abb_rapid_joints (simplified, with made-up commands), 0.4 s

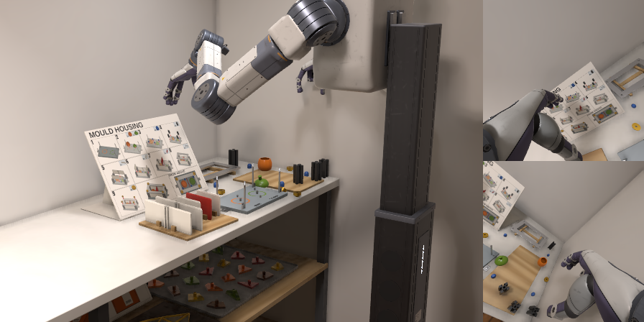R joints -4 40 28 119 47 -89 2, 441 -455 342, 0 0 -100, 100 -4 0, 81, tips 15 -2 124, 24 92 125, 6 96 125, -10 40 67, -21 39 60. L joints 48 11 -45 92 15 -92 45, 623 37 342, 0 0 -100, -100 0 0, 96, tips 15 12 123, 21 -106 124, 4 -106 125, -13 -107 122, -28 -104 102. Torso joints 915. Base. Camera -697 1599 666, 56 -79 -25, -82 -58 0
T_ROB_R: MoveAbsJ [-4.2,40.5,28.2,119.3,46.7,-88.6,2.0], v10, fine, tool0;
T_ROB_R: g_MoveTo 80.6;
T_ROB_R: Set_thumb [15.0,-1.6,124.2];
T_ROB_R: Set_index [23.5,92.4,125.5];
T_ROB_R: Set_middle [6.0,95.7,125.3];
T_ROB_R: Set_ring [-10.2,39.8,66.5];
T_ROB_R: Set_little [-21.3,39.0,59.8];
T_ROB_L: MoveAbsJ [48.2,10.5,-45.1,91.8,15.3,-92.4,44.6], v10, fine, tool0;
T_ROB_L: g_MoveTo 96.0;
T_ROB_L: Set_thumb [15.0,12.0,123.1];
T_ROB_L: Set_index [21.1,-105.6,124.2];
T_ROB_L: Set_middle [4.0,-106.2,125.3];
T_ROB_L: Set_ring [-12.6,-106.9,121.5];
T_ROB_L: Set_little [-28.2,-104.3,102.2];
Set_torso [915.4];
Set_base [0.0,0.0,0.0];

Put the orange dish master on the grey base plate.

T_ROB_R: MoveAbsJ [2.9,34.1,14.0,105.8,30.0,-77.3,8.4], v300, fine, tool0;
T_ROB_R: g_MoveTo 65.6;
T_ROB_R: Set_thumb [15.1,7.7,124.9];
T_ROB_R: Set_index [23.6,88.6,125.8];
T_ROB_R: Set_middle [6.0,89.7,125.4];
T_ROB_R: Set_ring [-10.2,40.3,65.0];
T_ROB_R: Set_little [-21.2,39.0,58.6];
T_ROB_L: MoveAbsJ [48.2,10.5,-45.1,91.9,15.3,-92.4,44.7], v10, fine, tool0;
